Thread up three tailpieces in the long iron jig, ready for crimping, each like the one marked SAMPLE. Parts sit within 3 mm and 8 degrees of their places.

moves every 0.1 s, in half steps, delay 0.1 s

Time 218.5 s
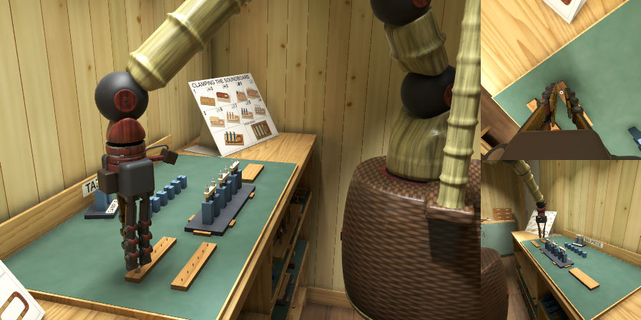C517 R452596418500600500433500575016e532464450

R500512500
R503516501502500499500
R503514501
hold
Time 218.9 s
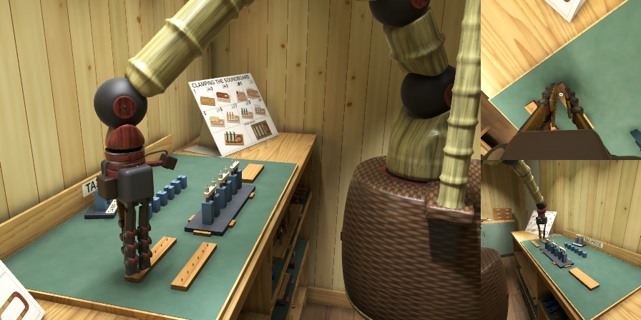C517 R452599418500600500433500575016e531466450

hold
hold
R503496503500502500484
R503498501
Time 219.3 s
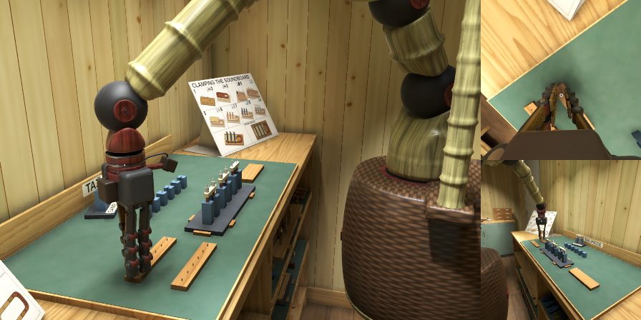C517 R452600417500600500433500575016e531466449

hold
hold
R503496501
hold
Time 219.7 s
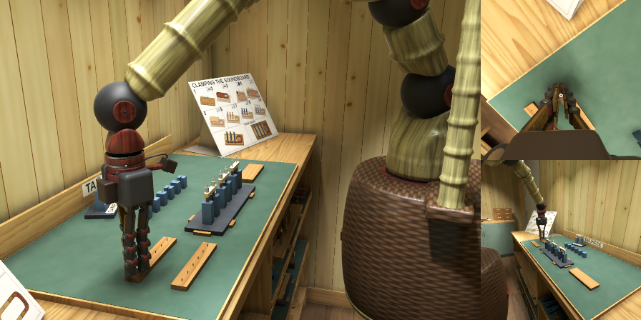C517 R452600417500600501434500575008e530466449

hold
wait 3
R504480501
R506460504
R510434518498508501500
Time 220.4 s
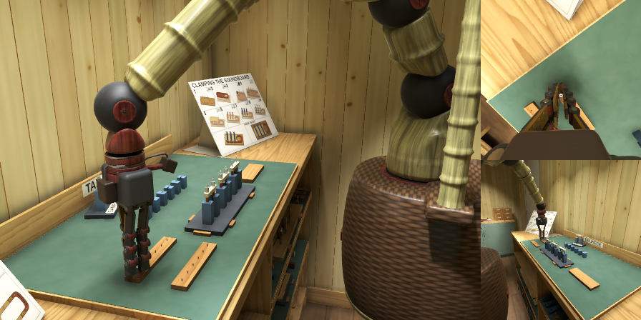C517 R452600418500600501434500575007e531466449

R518420536500518500500
R528418560500524500500
R535430581500526500500
R542446596499526498500
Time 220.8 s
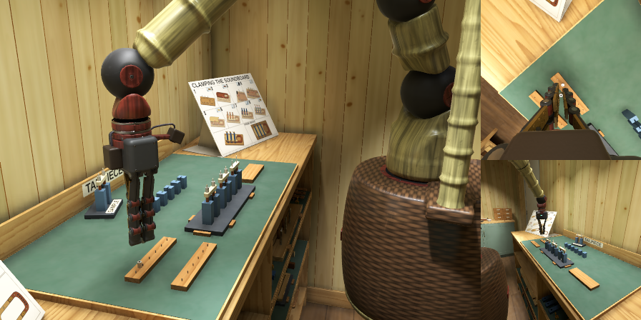C517 R455586424499600500442499581007e538456455

R544456601501526497500
R546464603501528497500
R547470605502528499500
R549474606502526499500
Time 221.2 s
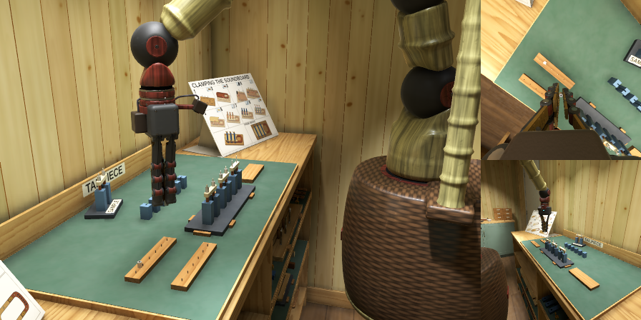C517 R463576444499600499458500591007e548446466

R550478608502526499500
R548478606502526499500
R548482608501526497500
R548484608501526497500
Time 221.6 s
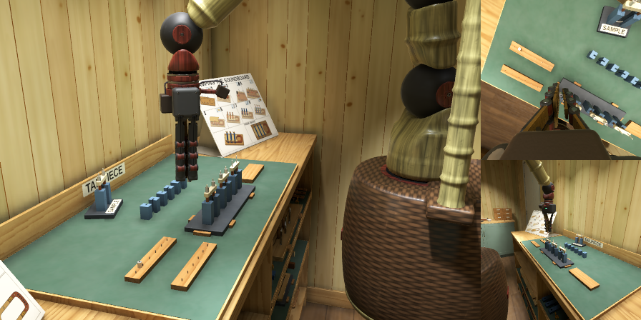C517 R473572465499600499475500597007e558440475

R548486608502528499500
R548486608502528499500
R550488608502526499500
R549492610502526499500
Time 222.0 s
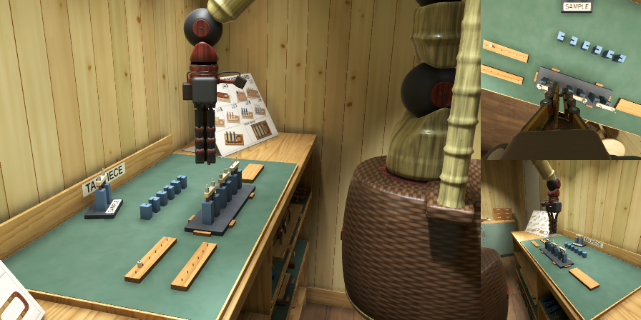C517 R481570484499600499492501600007e566436483

R548496606504526499500
R542502596504526499500
R536508579502526499500
R523516551502526499500
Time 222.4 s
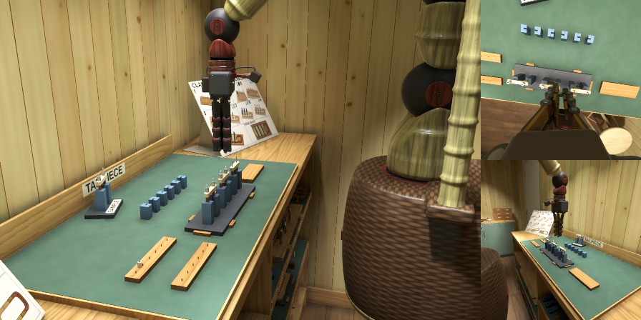C517 R490569505499600499510501599007e572434489

R514520529502524499500
R506514511502516499500
hold
hold
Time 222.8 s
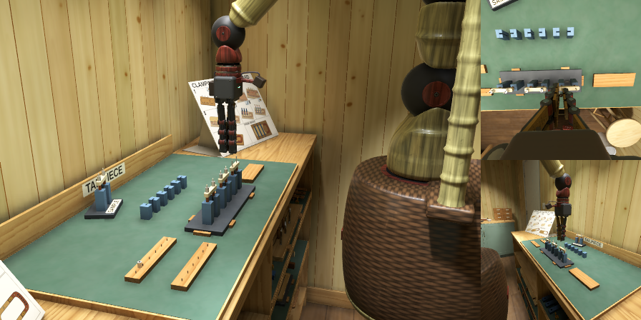C517 R494573514500600500528500596007e571435492

hold
hold
hold
hold
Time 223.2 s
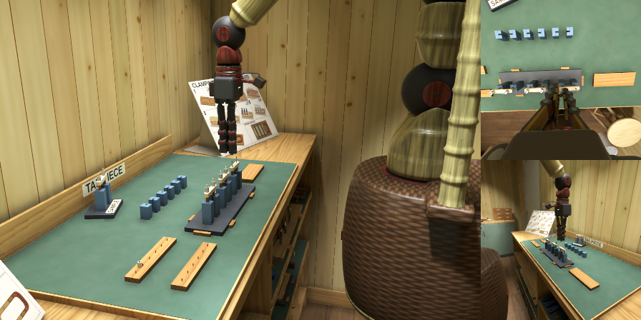C517 R494573514500600500529500596007e571435492

hold
R504498501
R504502501
R505508503
R505510503
R504510501
